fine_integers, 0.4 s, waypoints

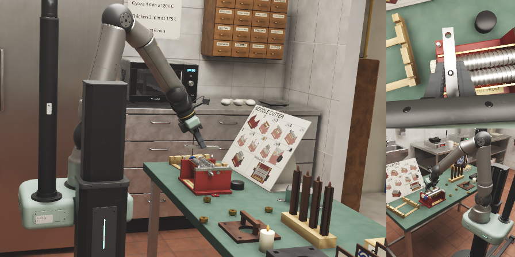R 148 -439 999, -3 -51 -86, -99 11 -4, 16. Camera -1562 328 1407, 90 -38 -18, -38 -92 7
14803,-43891,99943,17968,-20336,5361,1630

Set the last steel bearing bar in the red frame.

15724,-43904,97564,18547,-19386,5505,30
